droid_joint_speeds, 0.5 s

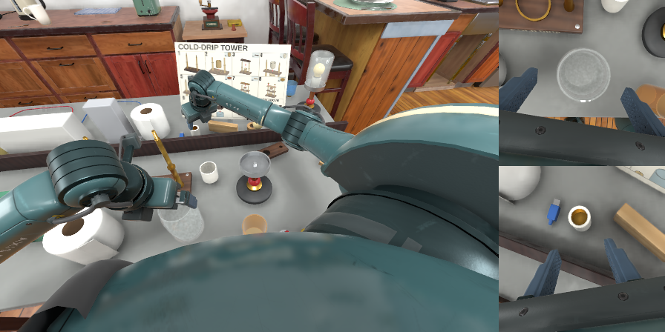R joints 57 29 -47 69 -137 74 24, 663 -249 108, 47 2 -88, 4 -100 0, 57. L joints 67 17 -73 122 -122 99 55, 360 -25 176, 26 -20 -94, -63 -78 -1, 110. Torso joints 497. Base. Head -38 50. Camera 90 -47 541, 51 -39 -77, -61 -79 0

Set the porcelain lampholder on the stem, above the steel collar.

[0.14, -0.28, -0.04, -0.60, -0.13, -0.28, 0.03, 0.48, 0.00, 0.00, 0.00, 0.00, 0.00, 0.00, 0.00, 0.00, 0.000, 0.000, 0.000, 0.000, 0.00, 0.00]
